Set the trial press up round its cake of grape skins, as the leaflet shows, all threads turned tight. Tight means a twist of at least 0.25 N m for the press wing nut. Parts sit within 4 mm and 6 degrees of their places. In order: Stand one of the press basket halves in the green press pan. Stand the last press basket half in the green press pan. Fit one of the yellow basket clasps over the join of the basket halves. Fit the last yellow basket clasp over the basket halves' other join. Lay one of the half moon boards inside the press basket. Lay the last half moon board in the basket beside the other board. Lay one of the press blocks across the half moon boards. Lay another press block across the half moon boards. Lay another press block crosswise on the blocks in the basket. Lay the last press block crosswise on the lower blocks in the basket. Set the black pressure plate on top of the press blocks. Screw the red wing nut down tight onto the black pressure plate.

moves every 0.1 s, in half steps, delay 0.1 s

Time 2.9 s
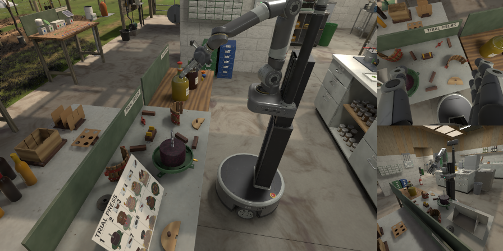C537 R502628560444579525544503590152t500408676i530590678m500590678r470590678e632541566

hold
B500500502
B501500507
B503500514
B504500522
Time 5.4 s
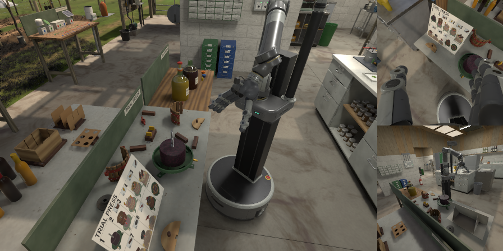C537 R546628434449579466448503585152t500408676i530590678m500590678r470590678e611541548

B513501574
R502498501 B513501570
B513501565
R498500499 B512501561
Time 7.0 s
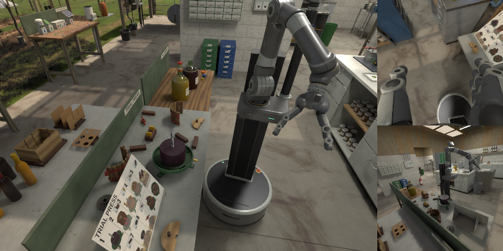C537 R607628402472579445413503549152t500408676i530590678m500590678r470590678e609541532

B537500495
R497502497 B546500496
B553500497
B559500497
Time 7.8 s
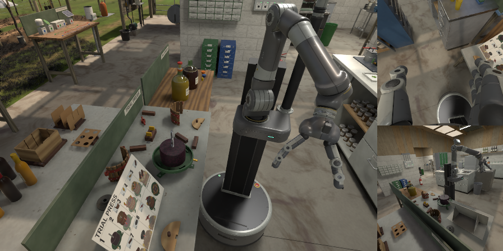C537 R591628358472579445413503550152t500408676i530590678m500590678r470590678e595541492

B557499498
B551499499
B543500500
B533500501
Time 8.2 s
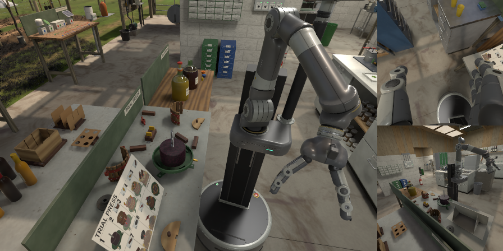C537 R582628335471579446414503550152t500408676i530590678m500590678r470590678e587541467

B523500500
B512500499
B503500498
B499500493
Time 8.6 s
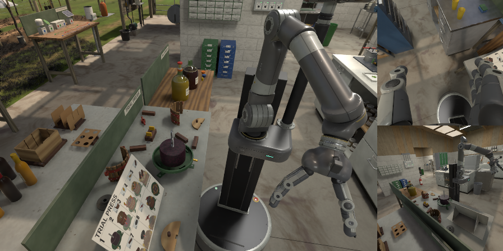C537 R579628327471579446414503550152t500408676i530590678m500590678r470590678e583541457

B499500486
B500500477
R496502499 B500500468
B500500460
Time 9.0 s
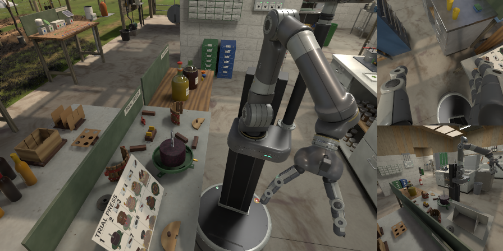C537 R571628328468579447417503555152t500408676i530590678m500590678r470590678e582541458

B500500453
B500500446
R498500499 B500500440
B500500435
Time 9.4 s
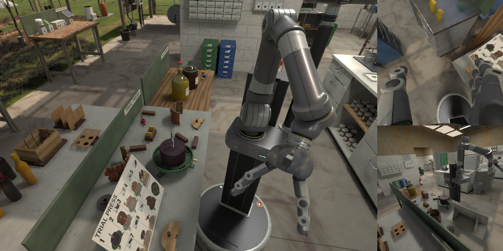C537 R550628332460579453426503567152t500408676i530590678m500590678r470590678e581541458

B500500431
B500500426
R499500502 B501500423
B501500420
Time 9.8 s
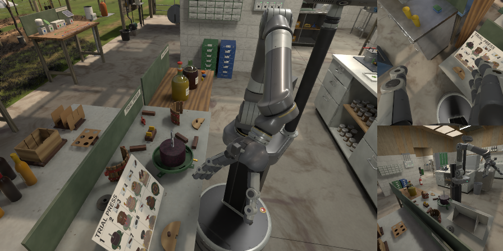C537 R520628344451579462442503582152t500408676i530590678m500590678r470590678e578541460

B500500419
B500500418
R500498500 B500500419
B500500420
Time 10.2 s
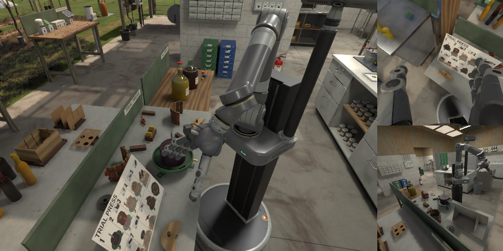C537 R491628364443579476464503593152t500408676i530590678m500590678r470590678e576541463

B500500422
B500500425
B500500428
B500500432
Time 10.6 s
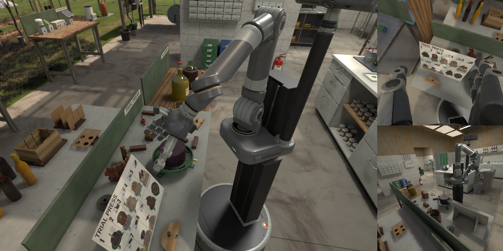C537 R468628390439579490487503599152t500408676i530590678m500590678r470590678e574541465

B501500437
B501500444
B500500450
R503500499 B500500456
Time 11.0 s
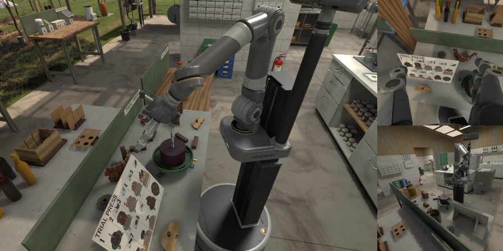C537 R455628413438579501506503600152t500408676i530590678m500590678r470590678e573541468

B500500464
B500500472
B500500480
R501500498 B500500487
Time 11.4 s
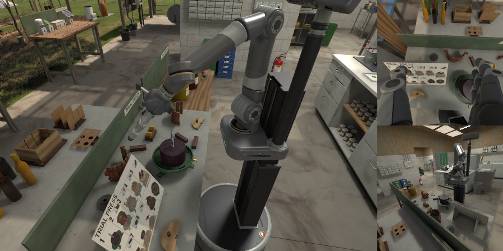C537 R450628427439579507516503599152t500408676i530590678m500590678r470590678e573541470

hold
hold
B500500500
R500504500
R500516500e500516500
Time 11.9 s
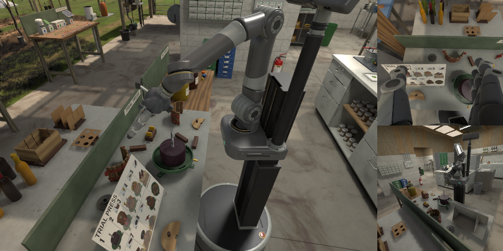C537 R450628429439579508518503598152t500408676i530590678m500590678r470590678e573541470

R500532500e502534501
R500544500e500544500
R499552502e498542499
R499548502e498540499
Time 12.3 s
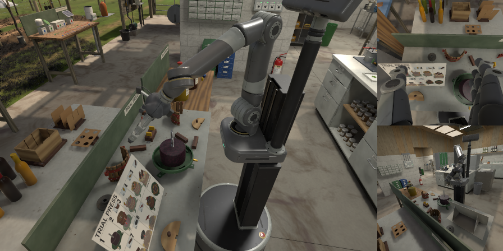C537 R450635429439579509518503598152t500408676i530590678m500590678r470590678e573547470

R500542500e500540500
R500538500e502540501
R502540501e500540500
R500538500e502540501
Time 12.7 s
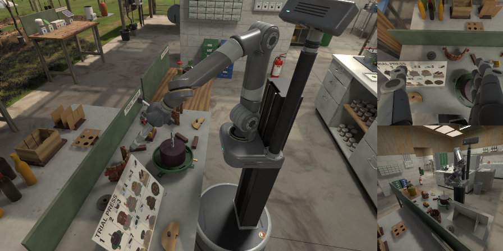C537 R450645429439579508518503598152t500408676i530590678m500590678r470590678e572556470

R500534500e502540501
R500524500e506540502
R500510500
hold
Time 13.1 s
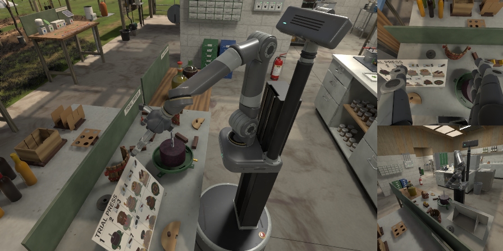C537 R450652429439579508518503598152t500408676i530590678m500590678r470590678e573565470

hold
hold
hold
R496514520504492495500t500504500i500496500m500496500r500496500
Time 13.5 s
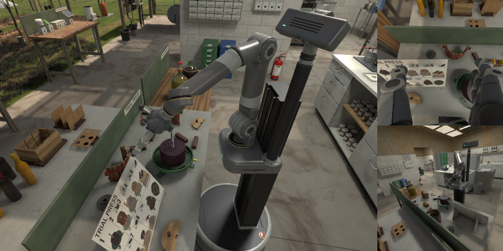C537 R450652429439579508518503598152t500408676i530590678m500590678r470590678e573566470

R492526542508484490500t500512500i500488500m500488500r500488500
R488536568513478488500i500489500m500489500r500489500
R488540588517470485500t500510499i500490499m500490499r500490499
R493540598519466486500t500508499i500490499m500490499r500490499
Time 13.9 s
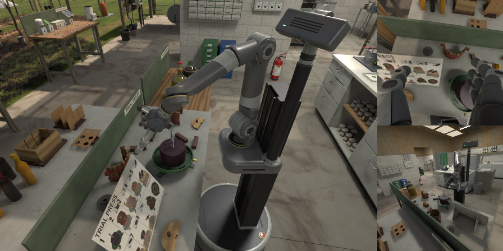C537 R448657438443582507507496600139t500418677i530579679m500579679r470579679e572566470

R496538602520466487500t500507500i500489500m500489500r500489500
R500534601520466489500t500506500i500488500m500488500r500488500
R505534601522466489500t500507500i500488500m500488500r500488500
R508532603523466490500t500508500i500488500m500488500r500488500
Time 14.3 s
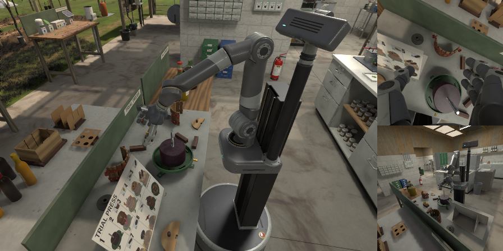C537 R447666459450586505480482596117t500426676i530566678m500566678r470566678e570566472

R511532601525466491500t500508499i500488500m500488500r500488500
R514534600525466491500t500509499i500488500m500488500r500488500
R516534599525466491500t500510500i500488500m500488500r500488500
R518532600527468492500t500511500i500488500m500488500r500488500
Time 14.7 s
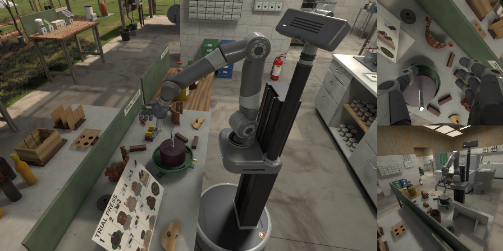C537 R449674482454588508455468583093t500435676i530551678m500551678r470551678e568566473

R520534601527468492500t500511500i500488500m500488500r500488500
R523534598525466491500t500511500i500488500m500488500r500488500
R525534598526466489500t500512500i500488500m500488500r500488500
R527536599528466490500t500512500i500488500m500488500r500488500
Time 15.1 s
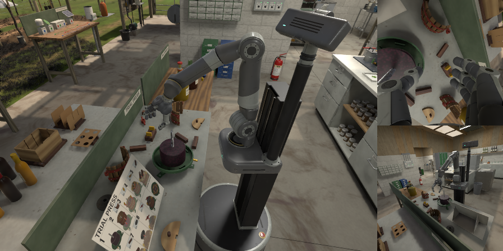C537 R453681504457589514433458562066t500447676i530537678m500537678r470537678e564566473

R526536597527466487500t500512500i500494500m500494500r500494500
R527536595525468486500t500512500i500495500m500495500r500495500
R528538597525468486500t500512500i500496500m500496500r500496500
R530538596526466484500t500512500
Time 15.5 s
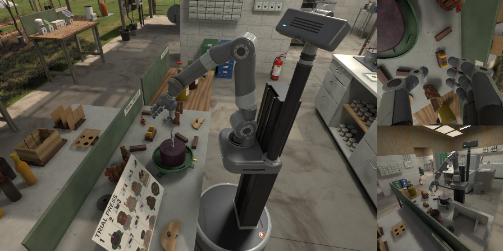C537 R459689526460589521417456534042t500461676i530526678m500526678r470526678e556567475

R528538596526466484500t500503499
R528538596524466484500t500509497i500494498m500494498r500494498
R528538596523466481500t500503500i500499500m500499500r500499500
R528538596521466480500t500508498i500497499m500497499r500497499
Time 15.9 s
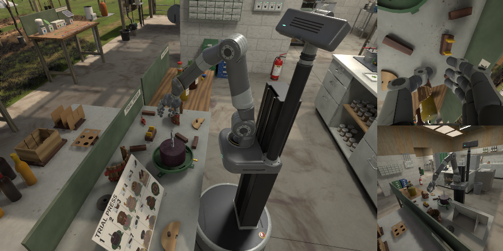C537 R466698547465589527407463503028t500470675i530522678m500522678r470522678e546570481

R527538595519466480500t500500501i500503501m500503501r500503501
R526538597519466480500t500502500i500501500m500501500r500501500
R523538598517466479500t500506498i500497499m500497499r500497499
R518536595515468478500t500499500i500501500m500501500r500501500
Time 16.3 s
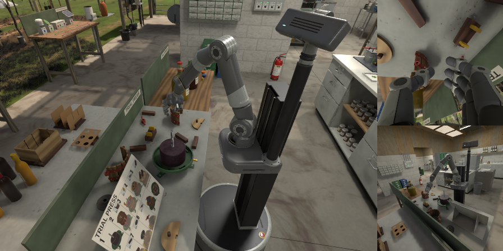C537 R471706569471590532406479474024t500475675i530522678m500522678r470522678e538575493

R514532590515470480500t500499502i500502501m500502501r500502501e466534553
R510524571511476483500t500497502
R507516548509484489500t500499501
R501506524505492493500
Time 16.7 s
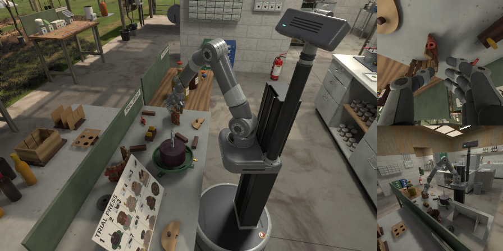C537 R475713588477591535413497452024t500475676i530522678m500522678r470522678e531582505

hold
R500498500502500501500
hold
hold
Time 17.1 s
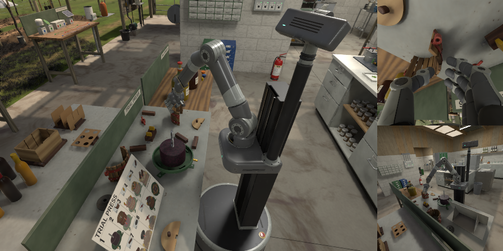C537 R475714591478591536414500448025t500475676i530523678m500523678r470523678e530583507

R496514505
R492528510
R490538513
R490538513
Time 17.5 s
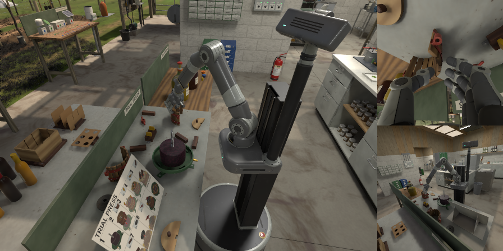C537 R474717592478591536414500448025t500475676i530523678m500523678r470523678e528585509

R493534512
R494526510
R498514506
hold
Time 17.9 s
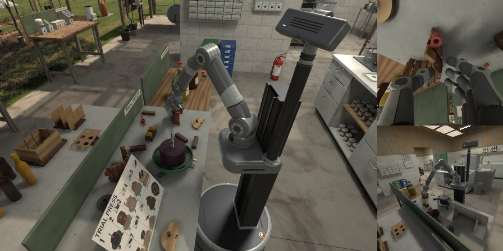C537 R472725595478591536414500448025t500475676i530523678m500523678r470523678e525590514

hold
R500498500
hold
Rt500505500i500495500m500495500r500495500
hold
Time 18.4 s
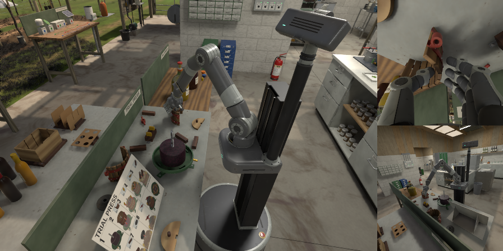C537 R472725595478591536414500448024t500475676i530522678m500522678r470522678e524590514

Rt500505500i500494500m500494500r500494500
Rt500505500i500494500m500494500r500494500
Rt500505500i500495500m500495500r500494500
Rt500505500i500494500m500494500r500494500
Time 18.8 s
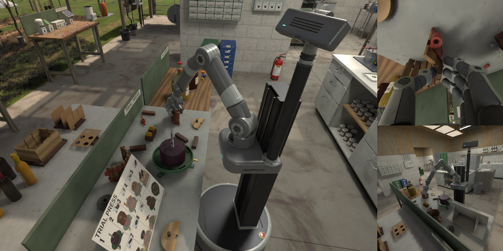C537 R472725595478591536414500448011t500481676i530515678m500515678r470515678e524590514

Rt500505500i500494500m500494500r500494500
Rt500499500i500494500m500498500r500494500
Rt500504498i500498499m500497498r500498499
Rt500514494i500494497m500491496r500494497
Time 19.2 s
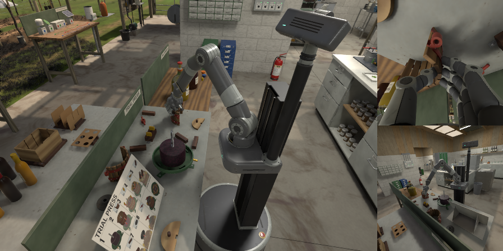C537 R472725595478590536414500448006t500483676i530509679m500512679r470509679e525590514

Rt500524488i500490494m500487494r500490494
Rt500525487i500489494m500486494r500489494
R500488500i500488495m500485494r500489495
R499470497t500524488i500488495
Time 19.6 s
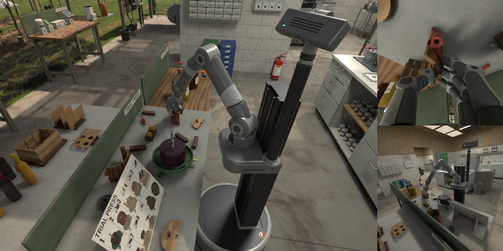C537 R472725595478591536414500448002t500486675i530509677m500511678r470507677e525590514

R499458482500500500500
R497454460
R493452437
R486452417
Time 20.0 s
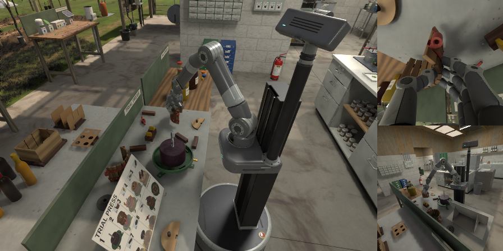C537 R472717589478591536414499448002t500486675i530509677m500511678r470507677e527585509

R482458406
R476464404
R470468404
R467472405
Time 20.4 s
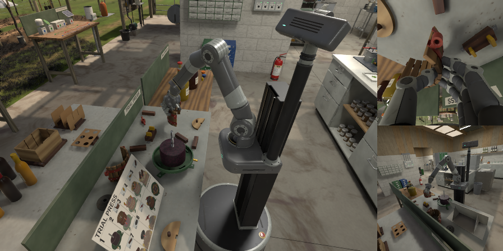C537 R467708569478591536414499448002t500486675i530509677m500511678r470507677e530578492

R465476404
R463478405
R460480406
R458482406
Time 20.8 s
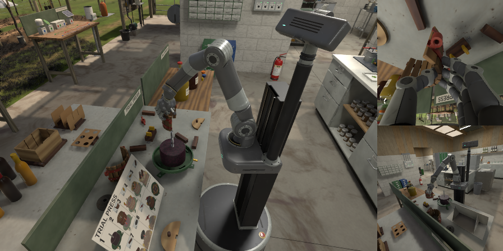C537 R460703548478591536414499448002t500486675i530509677m500511678r470507677e531575477

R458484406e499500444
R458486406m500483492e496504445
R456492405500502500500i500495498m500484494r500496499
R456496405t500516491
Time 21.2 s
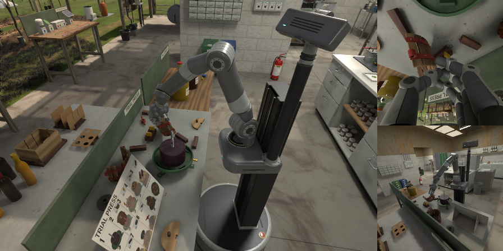C537 R450699527478591536414500449000t500495672i530498673m500512678r470497673e532574465

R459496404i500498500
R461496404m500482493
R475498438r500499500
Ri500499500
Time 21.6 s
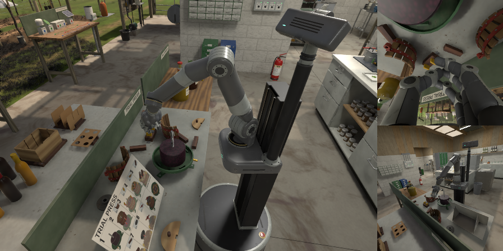C537 R442698506478590537414500449000t500496671i530496673m500512679r470495673e531576455

R501500503498502499500t500513493i500501500m500483494r500500501
R501500503t500507496i500503502m500487496r500503502
Rt500502499i500506503m500490497r500506503
R500496500t500499499i500506503m500492497r500506502
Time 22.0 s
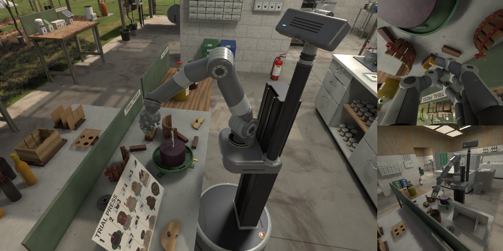C537 R442699506479591536413500450000t500495672i530497674m500512679r470497674e531576454

R502486505t500494501i500510503m500498499r500510503
R508480512499500502500t500486502i500517503m500508500r500517503
R520492532495498507500t500482502i500518502m500513500r500518502
R531510551489494511500t500485502i500515501m500513500r500515501
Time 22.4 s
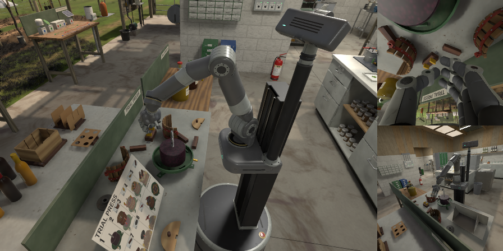C537 R443696507478591536414498450006t500485674i530511677m500515678r470511678e533575455

R537524562488492513500m500507500r500509500
R539530563491490511500e515490549
R541534564494492509500t500499500r500502500e504496545
R546540573500494504500e495502545
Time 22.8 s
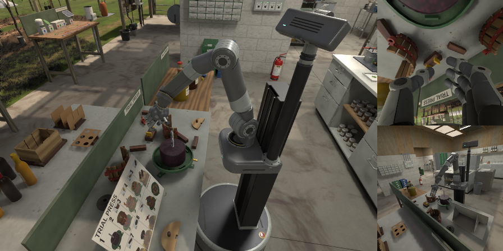C537 R450701521468591527417488445027t500474675i530523678m500524678r470522678e537572466

R551544577506494496500e484508539
R552544575511496489500m500499499e471512525
R544538563512498487500t500501501m500499500e463516511
R530528549509498489500m500499500e468514504
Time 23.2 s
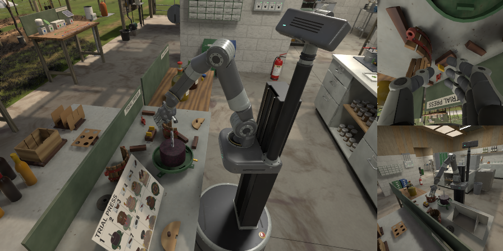C537 R461711537471591531419494442026t500474675i530523678m500523678r470523678e533574474

R516516530506500491500e478512502
R507506514e487506499
Re494502498
hold
